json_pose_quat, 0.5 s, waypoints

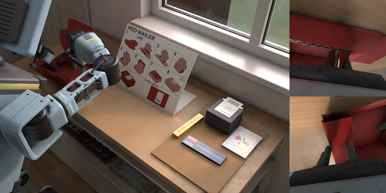R 558 15 76, 8 17 -98, 9 98 17, 43. L 578 217 18, 43 -6 -90, 14 99 0, 16. Base. Camera -374 -970 1009, 65 41 -64, 54 -84 0
{"right": {"position": [0.558, 0.015, 0.076], "rotation": [0.036, 0.048, 0.995, 0.086], "gripper": 0.043}, "left": {"position": [0.578, 0.217, 0.018], "rotation": [0.222, 0.070, 0.973, -0.015], "gripper": 0.016}, "base": [0.000, 0.000, 0.000]}

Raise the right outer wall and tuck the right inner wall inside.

{"right": {"position": [0.558, 0.014, 0.074], "rotation": [0.035, 0.047, 0.995, 0.082], "gripper": 0.042}, "left": {"position": [0.579, 0.219, 0.026], "rotation": [0.212, 0.058, 0.975, -0.010], "gripper": 0.022}}
